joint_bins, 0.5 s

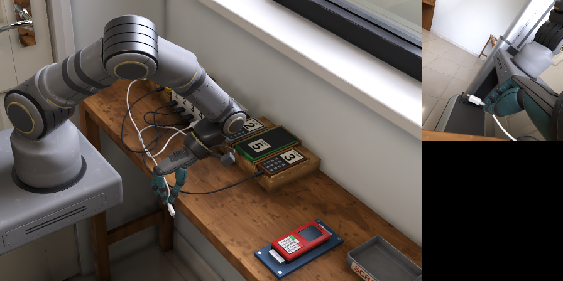R joints 65 44 44 115 147 -86 29, 245 -157 832, -22 -14 -97, -90 40 15, 0, tips 12 31 105, 18 42 105, 4 42 106. Torso joints 522. Base. Camera -267 -941 1689, 50 63 -60, 81 -59 5

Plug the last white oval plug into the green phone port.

111 142 126 109 112 121 119 2 128 128 128 128 128 128 128 128 128 128 128 128 128
